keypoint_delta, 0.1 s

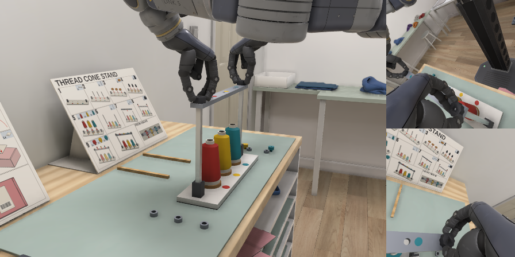R 139 123 1043, 0 100 0, -62 0 78, 18, tips 11 30 124, 25 61 125, 6 65 126, -10 43 56, -22 42 51. L 10 122 759, 0 100 1, -84 1 -54, 18, tips 20 -31 124, 25 -66 126, 5 -61 125, -11 -43 56, -22 -42 51. Base. Camera 372, 0 25 97, 100 0 0

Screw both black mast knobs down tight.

R500500500503499496498499503t500499500i500501500m501501500r500500500l501500501 L501500500496500497504500501t500501500i500499500m500498500r500500500l501501500
